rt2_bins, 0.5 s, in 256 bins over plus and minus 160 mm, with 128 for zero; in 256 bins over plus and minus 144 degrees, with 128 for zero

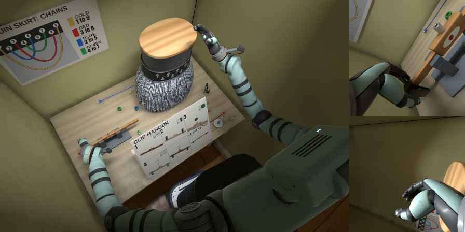R 588 -74 1296, 3 72 69, 100 -3 -2, 29, tips 13 19 104, 18 60 105, 4 60 105. L 528 502 803, 3 23 -97, -98 -16 -7, 44, tips 12 -11 105, 17 -67 106, 3 -67 105. Base. Camera 112 330 1890, 33 -26 -91, -45 -89 9

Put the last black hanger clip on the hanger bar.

0 117 134 135 125 125 128 164 128 128 128 128 128 128 128 128 128 131 116 168 130 128 130 115 128 128 128 128 128 128 128 128 128 128 128 128
